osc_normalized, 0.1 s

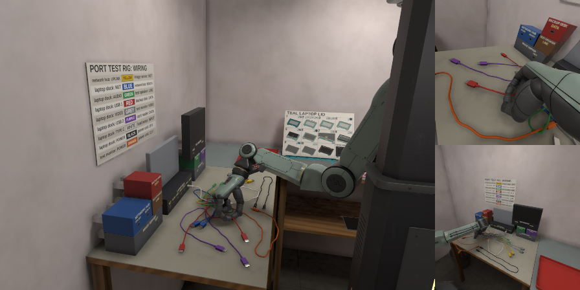R 147 478 11, -28 -21 -94, -59 80 0, 0, tips 23 47 129, 25 63 131, 8 54 76, -13 52 68. Base. Camera -743 310 545, 94 23 -27, 24 -97 1

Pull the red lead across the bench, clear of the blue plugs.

[0.017, 0.006, -0.018, 0.007, 0.000, 0.015, 1.00, 0.000, 0.000, 0.000, 0.000, 0.000, 0.000, 0.000, 0.000, 0.000, 0.000, 0.000, 0.000, 0.000, 0.000, 0.000]
